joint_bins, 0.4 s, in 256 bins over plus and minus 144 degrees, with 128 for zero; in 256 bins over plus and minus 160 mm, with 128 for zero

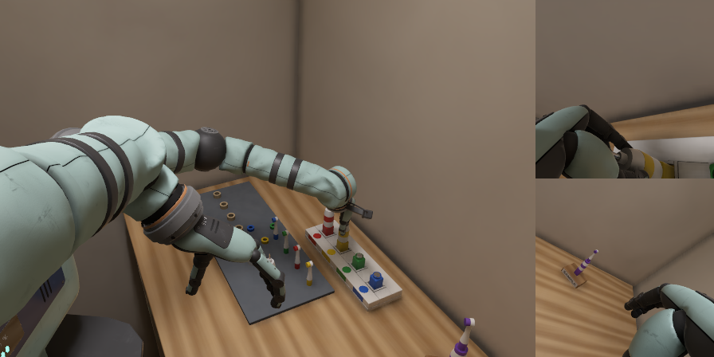R joints 135 39 -89 121 -116 93 -98, 341 34 1205, 0 0 -100, 100 0 0, 81, tips 13 -10 103, 18 89 104, 3 90 105. L joints 41 64 -44 72 65 -93 121, 517 542 900, 0 -1 -100, -29 -96 1, 12, tips 13 -21 104, 13 -54 105, 5 -37 60. Torso joints 314. Base. Camera 423 -310 1586, -10 84 -54, 99 10 -2

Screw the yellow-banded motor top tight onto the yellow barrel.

128 128 128 128 128 128 128 255 128 128 128 128 128 128 128 128 128 122 137 128 132 130 162 81 0 128 127 128 128 128 128 128 128 126 128 128 128 128
